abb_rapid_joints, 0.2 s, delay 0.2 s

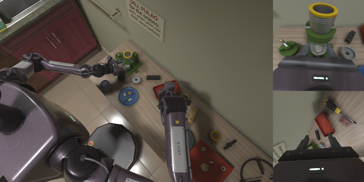R joints 55 71 -57 116 -59 -18 9, 533 -242 200, 52 25 -82, -74 -34 -57, 68. L joints 33 49 -76 100 13 -31 -120, 579 126 53, 82 -27 -50, -32 -95 0, 56. Torso joints 828. Base. Camera 237 -373 952, 24 32 -92, 62 -78 -11
T_ROB_R: MoveAbsJ [55.3,70.9,-56.7,116.0,-59.4,-17.5,8.7], vmax, fine, tool0;
T_ROB_R: g_MoveTo 67.5;
T_ROB_L: MoveAbsJ [33.2,48.8,-75.6,99.7,13.2,-31.0,-119.7], vmax, fine, tool0;
T_ROB_L: g_MoveTo 56.0;
Set_torso [827.6];
Set_base [0.0,0.0,0.0];

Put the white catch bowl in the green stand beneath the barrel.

T_ROB_R: MoveAbsJ [55.2,71.1,-56.6,116.2,-59.4,-17.5,8.8], vmax, fine, tool0;
T_ROB_L: MoveAbsJ [35.2,43.7,-75.0,92.5,10.7,-29.2,-118.9], vmax, fine, tool0;
T_ROB_L: g_MoveTo 51.1;
